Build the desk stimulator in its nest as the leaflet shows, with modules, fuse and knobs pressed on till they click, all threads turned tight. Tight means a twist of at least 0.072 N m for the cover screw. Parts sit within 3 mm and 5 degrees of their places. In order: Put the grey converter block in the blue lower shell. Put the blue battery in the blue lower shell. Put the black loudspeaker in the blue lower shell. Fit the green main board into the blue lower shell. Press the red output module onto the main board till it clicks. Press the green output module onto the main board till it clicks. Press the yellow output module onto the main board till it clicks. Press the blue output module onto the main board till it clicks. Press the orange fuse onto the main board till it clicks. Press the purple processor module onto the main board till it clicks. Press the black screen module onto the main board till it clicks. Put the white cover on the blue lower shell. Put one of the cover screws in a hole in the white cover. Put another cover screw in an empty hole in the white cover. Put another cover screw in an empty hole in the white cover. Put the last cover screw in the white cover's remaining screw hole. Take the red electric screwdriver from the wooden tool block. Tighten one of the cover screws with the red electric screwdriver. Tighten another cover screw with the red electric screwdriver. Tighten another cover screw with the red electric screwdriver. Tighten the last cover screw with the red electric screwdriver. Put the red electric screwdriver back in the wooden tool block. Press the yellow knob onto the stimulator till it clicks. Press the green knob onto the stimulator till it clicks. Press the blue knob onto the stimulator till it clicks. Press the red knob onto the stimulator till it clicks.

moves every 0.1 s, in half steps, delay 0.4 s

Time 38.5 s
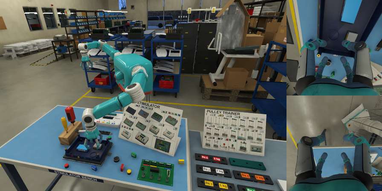C527 R356619646501600500552500415061t500463623i537500623m500537623r463500623e385573711 L428678432499600500428500569053t500533623i533500623m500467623r467500623e490600454

L585498461500482500500
L564498472500490500500r495500501
L535498484
hold
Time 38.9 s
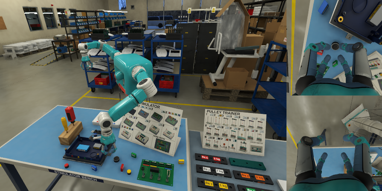C527 R356619646501600500552500415061t500463623i537500623m500537623r463500623e385573711 L454677420500600500414500550039t500527622i525500622m500475622r475500622e507594455

hold
hold
hold
B499500499
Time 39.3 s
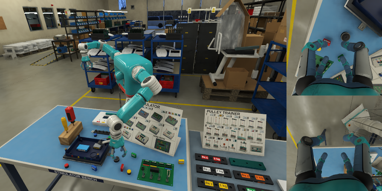C527 R356619646501600500552500415061t500463623i537500623m500537623r463500623e385573711 L465677415499600500411500545050t500532623i531500623m500469623r469500623e513591457

B490500490
B477501476
R512494507 L508494504500500500500 B468501461
L508494504 B468500460
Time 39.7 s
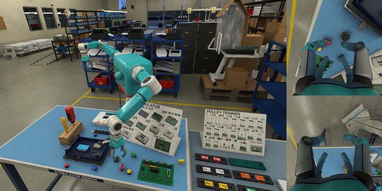C527 R356619646501600500552500415061t500463623i537500623m500537623r463500623e385573711 L465677415500600500411500545050t500532623i531500623m500468623r468500623e513591457

B478499467
hold
hold
R492500494 L498500496
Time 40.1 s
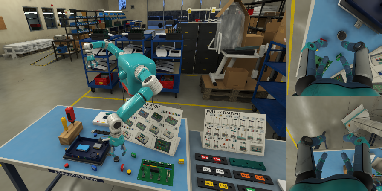C527 R369619656500600500547500412061t500463623i537500623m500537623r463500623e399573718 L465677419500600500413500550050t500532623i531500623m500468623r468500623e515591458

hold
hold
hold
hold
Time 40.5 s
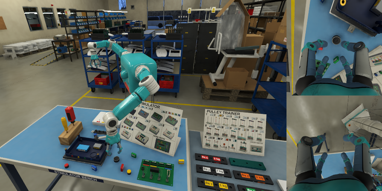C527 R373620663501600500543500410061t500463623i537500623m500537623r463500623e410573725 L458677422500600500416500554050t500532623i531500623m500468623r468500623e511591459

hold
hold
hold
L506512496500498500500 B500500500
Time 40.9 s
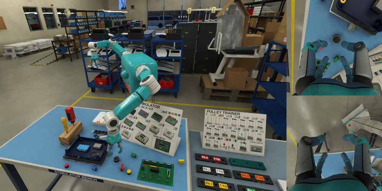C527 R374619663501600500543500410061t500463623i537500623m500537623r463500623e411573725 L459677422500600500416500554050t500532623i531500623m500468623r468500623e511591459

L508526493
L508520495500498500500
L504506498
hold
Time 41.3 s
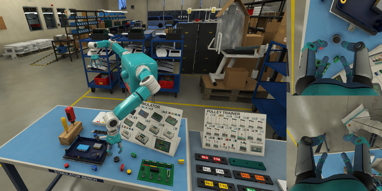C527 R374619663501600500543500410061t500463623i537500623m500537623r463500623e410573725 L459677422500600500416500554050t500532623i531500623m500468623r468500623e511591459

hold
hold
L497522510
L495546520
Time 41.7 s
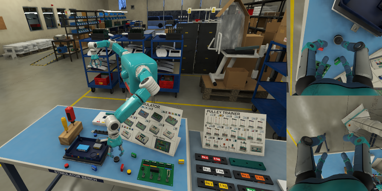C527 R374619663501600500543500410061t500463623i537500623m500537623r463500623e410573725 L460681421500600500415500553050t500532623i531500623m500468623r468500623e511593458

L495560520
L495562514
L500552506
L502536502
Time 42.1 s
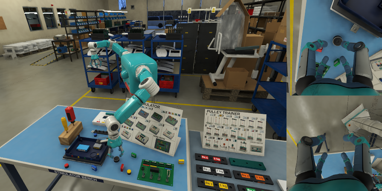C527 R374619663501600500543500410061t500463623i537500623m500537623r463500623e411573725 L460685422500600500415500553050t500532623i531500623m500468623r468500623e510594458

L502518500
L500506500
hold
hold
